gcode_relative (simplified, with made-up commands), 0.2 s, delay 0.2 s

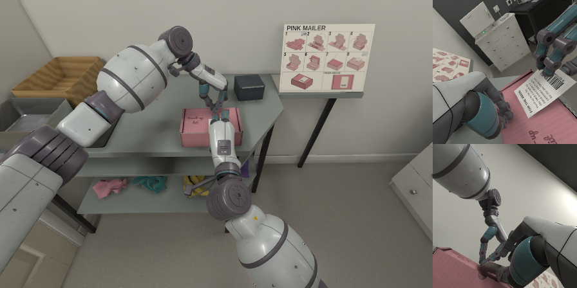R 704 -10 112, 89 -1 -45, 45 -1 89, 22, tips 21 37 154, 30 79 155, 5 80 154. L 848 11 90, 3 2 -100, -5 100 2, 0, tips 18 -57 149, 32 -62 154, 4 -64 154. Base. Head 0 46. Camera 229 0 526, 70 0 -72, 0 -100 0

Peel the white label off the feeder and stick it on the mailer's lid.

T1 G91 G1 X4.8 Y-44.8 Z14.7 A-0.4 B7.9 C1.3 S21.9
T1 M100 (thumb) 0.2 -1.1 -1.0
T2 G91 G1 X-15.6 Y-0.4 Z8.1 A0.0 B0.0 C0.0 S0.3
T2 M100 (thumb) 2.3 -9.0 -2.2
T2 M100 (index) -0.7 5.5 -2.5
T2 M100 (middle) 1.1 3.4 -2.3
